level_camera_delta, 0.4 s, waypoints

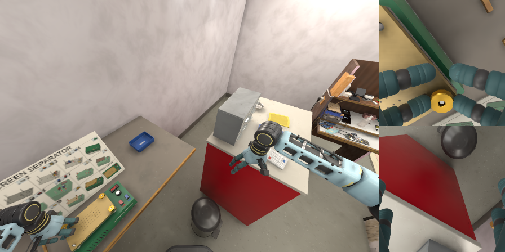R 257 521 284, 0 100 0, -100 0 0, 112, tips 19 -66 131, 19 66 131, -19 66 131, -19 -66 131. L -514 682 74, 2 100 -9, -96 -1 -29, 10, tips 19 13 107, 19 -13 106, -19 -17 109, -19 18 109. Base. Head 0 43. Camera 776, 0 68 73, 100 0 0

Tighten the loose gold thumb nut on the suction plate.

R500500500500500500500t500500500i500500500m500500500r500500500 L483499502500604500499t500500500i500500500m500504498r500495497
